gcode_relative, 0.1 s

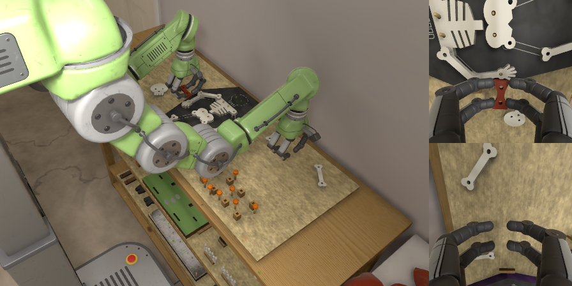R 594 -185 55, -1 0 -100, -100 -6 1, 19, tips 18 -18 131, 18 17 130, -18 17 130, -18 -17 130. L 499 209 61, -1 1 -100, -100 6 1, 21, tips 19 20 130, 18 -17 130, -18 -16 130, -18 16 129. Base. Camera -52 -669 893, 42 55 -72, 80 -60 2

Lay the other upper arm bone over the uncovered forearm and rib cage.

T1 G91 G1 X9.8 Y-23.0 Z-2.7 A0.1 B-0.1 C-9.1 S19.1
T2 G91 G1 X16.5 Y-19.7 Z-0.3 A0.0 B0.0 C0.0 S5.7
